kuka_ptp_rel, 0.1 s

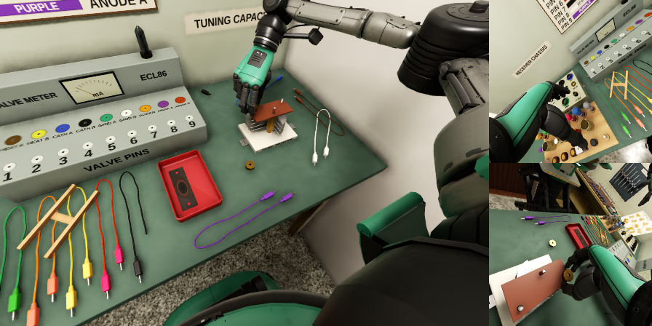R joints 101 52 -101 69 130 -93 -108, 508 -286 902, 1 1 -100, -55 83 0, 29, tips 15 25 124, 24 69 125, 6 68 125, -10 40 66, -21 39 59. L joints 85 128 -52 140 105 -65 20, 320 378 1071, 0 0 -100, -100 0 0, 96, tips 15 12 123, 21 -106 124, 4 -106 125, -13 -107 122, -28 -104 102. Torso joints 222. Base. Head -28 47. Camera 134 -37 1261, 49 -32 -81, -46 -89 7

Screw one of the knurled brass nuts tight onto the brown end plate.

R: PTP_REL {A1 0.01, A2 -2.41, A3 -0.30, A4 -1.49, A5 -2.46, A6 -3.68, A7 -7.34}
R: GRIP(20.3)
R: SET_thumb({thumb_x 0.0, thumb_y 2.6, thumb_z 0.0})
R: SET_index({index_x -0.5, index_y -2.5, index_z 0.0})
R: SET_middle({middle_x 0.0, middle_y -1.9, middle_z 0.0})
L: PTP_REL {A1 0.01, A2 0.00, A3 0.09, A4 0.09, A5 0.00, A6 -0.04, A7 0.10}
